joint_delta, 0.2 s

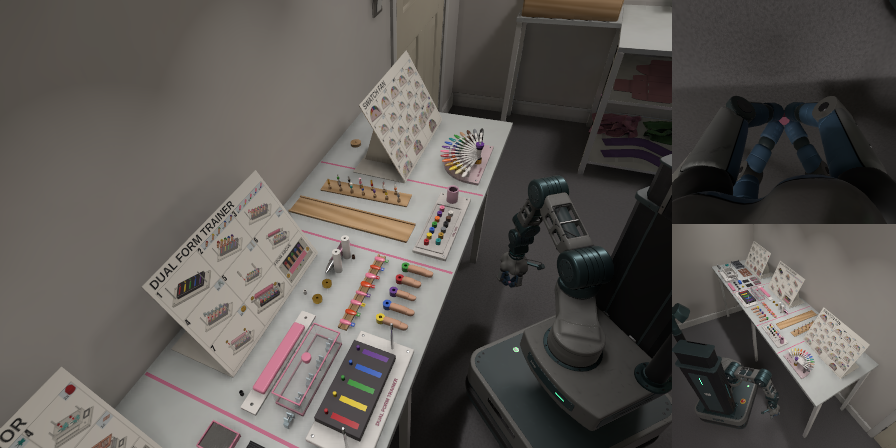R joints 130 -27 64 108 0 8 -97, -119 -451 216, 0 0 -100, 99 -10 0, 9, tips 0 -14 157, 14 0 158, 0 14 157, -14 0 157. Torso joints 159. Base. Camera 851 454 1721, -20 -71 -68, -93 36 -10

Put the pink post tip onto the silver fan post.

R500500524482500495500491t500504498i492500496m499493496r508500496 T527 B500500500
